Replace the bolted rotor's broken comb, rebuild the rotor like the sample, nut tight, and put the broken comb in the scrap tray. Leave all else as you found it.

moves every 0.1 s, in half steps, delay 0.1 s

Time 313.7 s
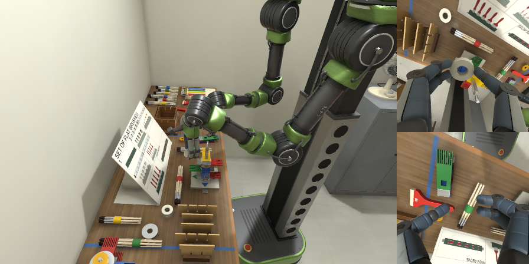C536 R523677495500600499537499407044t500469630i512530631m488530631e607627518 L504639415499600500464499593038t500528645i512473647m488473646e587624401

L589494595500478500500
L562506564
R501500502502502499500 L532504532
R500500500
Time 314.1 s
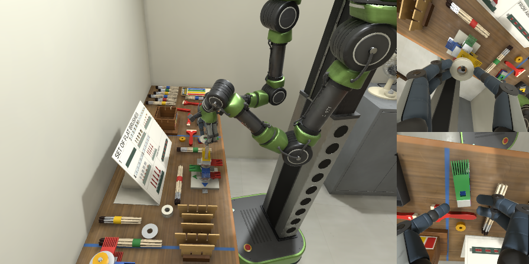C536 R524682506500600499518499402044t500469630i512530631m488530631e609627516 L519636431500600500453500588038t500528645i512473647m488473646e599627405

hold
hold
hold
hold
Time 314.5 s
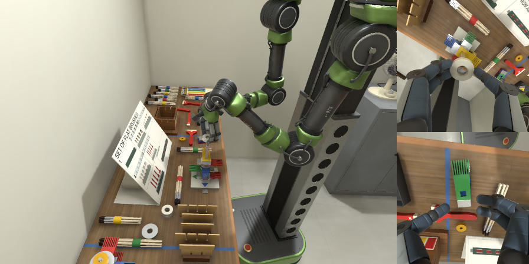C536 R524682506501600500518500402044t500469630i512530631m488530631e608627516 L519637432500600500452500588038t500528645i512473647m488473646e600627405

hold
L504500499
hold
hold
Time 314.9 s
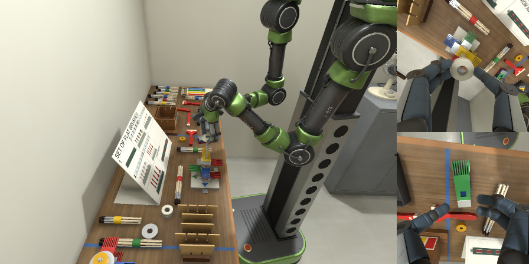C536 R524682506500600500518500402044t500469630i512530631m488530631e609627516 L520637433500600500452500588038t500528645i512473647m488473646e600627405

hold
L502526499
R502502499 L501554498
R502514499 L501576498
